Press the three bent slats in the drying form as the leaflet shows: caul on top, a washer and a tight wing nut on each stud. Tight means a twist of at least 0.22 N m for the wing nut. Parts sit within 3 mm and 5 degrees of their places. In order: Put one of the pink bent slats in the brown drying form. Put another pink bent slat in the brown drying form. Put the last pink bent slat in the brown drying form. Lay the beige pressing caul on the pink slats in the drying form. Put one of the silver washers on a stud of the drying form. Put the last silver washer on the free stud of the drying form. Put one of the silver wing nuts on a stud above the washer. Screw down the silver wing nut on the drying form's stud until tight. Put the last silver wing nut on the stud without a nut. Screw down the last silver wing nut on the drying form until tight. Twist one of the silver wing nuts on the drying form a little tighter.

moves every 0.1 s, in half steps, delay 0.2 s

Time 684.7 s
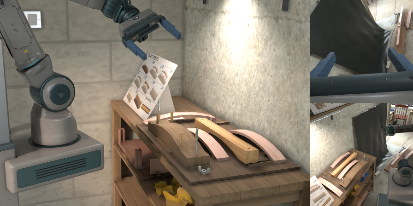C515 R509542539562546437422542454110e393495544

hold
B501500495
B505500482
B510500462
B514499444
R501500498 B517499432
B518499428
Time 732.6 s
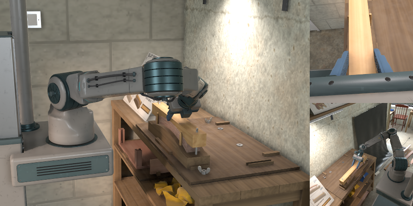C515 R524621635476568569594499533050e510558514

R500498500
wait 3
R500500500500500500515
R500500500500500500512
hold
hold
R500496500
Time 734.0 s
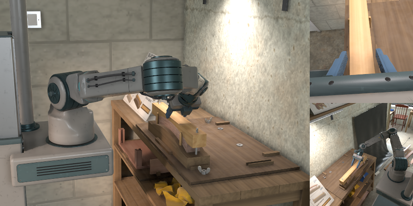C515 R525617635477568569595499532059e509556514

R583490585500536500496
R589498589500538500500e532442600
R591500591502540500496e526438610
R591498589502540498500
R591502587500540498496
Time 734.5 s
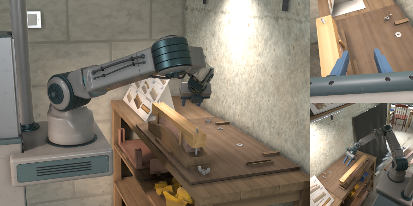C515 R542611653495568573600500508051e516545532

R589508585500538498500
R585514583500538498496
R579530575502534498500
R571544565502530498500
R555566549500524500500
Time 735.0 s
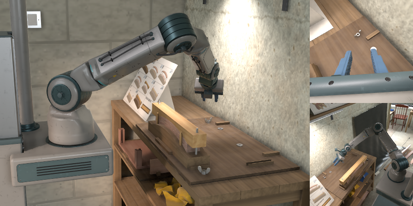C515 R564613675518568571597500475039e520533562

R541578535500520498500
R524586522
R514584510500506498503
R506570500498504500500
R502548498498502500496
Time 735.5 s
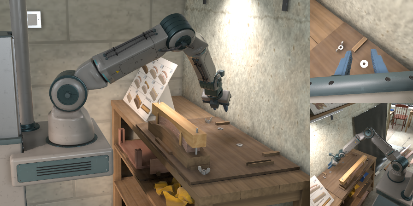C515 R576628688532567567590500457039e522537587

R498524500
hold
hold
hold
hold
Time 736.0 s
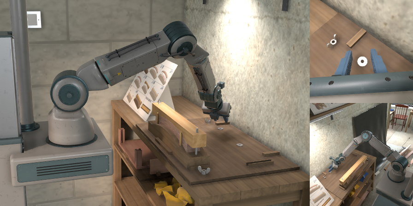C515 R577639688533567566590500456038e523542592

hold
R500512500
R500524500
R500534500500502500500
R502532500
R500526500
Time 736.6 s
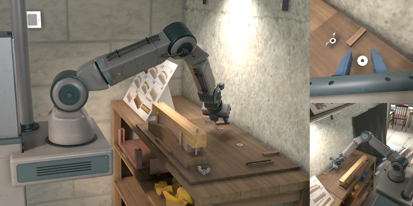C515 R577642688533568566590500456038e524544594

R502520500
R500512500
hold
hold
R500502500500500500477
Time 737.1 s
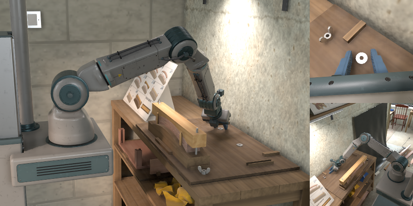C515 R577647688533567566589500455038e524547596

hold
hold
hold
R500498498
R500484498
